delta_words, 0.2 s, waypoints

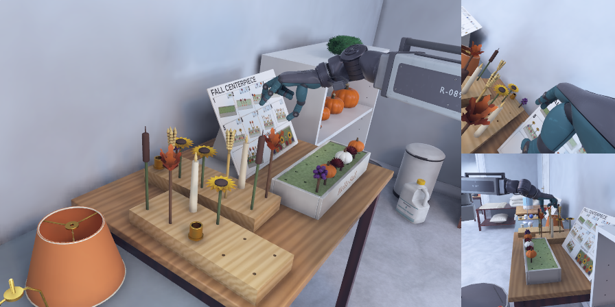R 152 316 982, -36 93 9, -90 -37 23, 68, tips 15 6 122, 23 89 123, 6 89 123, -8 31 78, -18 32 70. Base. Camera 579, 4 42 90, 100 -9 0

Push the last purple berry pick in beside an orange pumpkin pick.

R away 1 open 1t500499500i500500500m500500500r500500500l500500501 B510508500
